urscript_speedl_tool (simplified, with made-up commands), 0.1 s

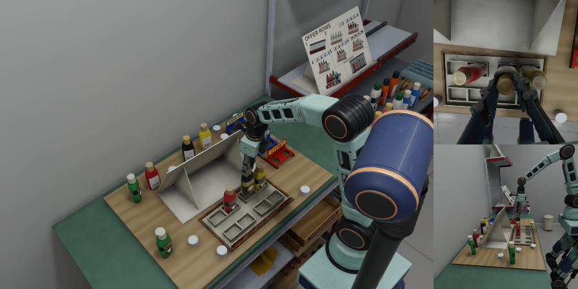R 56 1050 938, -12 99 7, 51 0 86, 29. Base. Camera 1239, -4 70 71, 100 6 0

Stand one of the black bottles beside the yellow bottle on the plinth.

speedl(in_tool([-0.002, 0.002, 0.024, 0.00, 0.00, 0.00]), a=5)
rq_move(255)
set_base([0.000, 0.000, 0.00])
